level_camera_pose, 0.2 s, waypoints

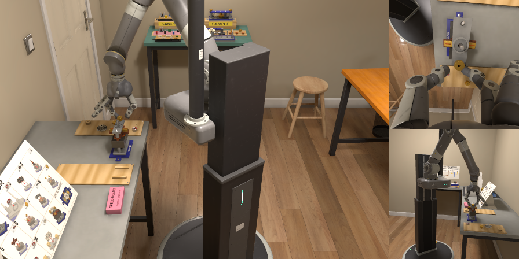R -336 881 1516, 0 100 0, -100 0 1, 26, tips 0 -22 176, 30 123 158, 0 27 180, -30 125 157. Base. Camera 1863, 0 54 84, 100 1 0
R416720629500600500400500501026t500500500i500500500m500500500r500500500 B500500500

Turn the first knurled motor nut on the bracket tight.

R411720629500600500400500501015i500502499m500490497
